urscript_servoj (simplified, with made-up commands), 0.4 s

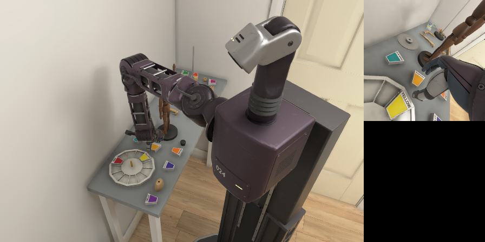R joints 54 88 -140 103 -133 50 23, 26 -507 61, 5 -9 -99, -88 -47 0, 52, tips 13 7 105, 20 72 105, 5 72 105, -9 34 55, -18 32 50. Torso joints 822. Base. Camera 493 254 1042, -46 -56 -69, -77 64 0
servoj([0.9348, 1.5288, -2.4402, 1.7985, -2.3238, 0.8679, 0.3991])
rq_move(91)
set_thumb([0.013, 0.007, 0.105])
set_index([0.020, 0.072, 0.105])
set_middle([0.005, 0.072, 0.105])
set_ring([-0.009, 0.034, 0.055])
set_little([-0.018, 0.032, 0.050])
set_torso([0.822])
set_base([0.000, 0.000, 0.0000])

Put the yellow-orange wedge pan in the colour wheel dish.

servoj([0.7024, 1.5172, -2.2720, 1.7502, -2.3543, 0.8009, 0.4268])
rq_move(90)
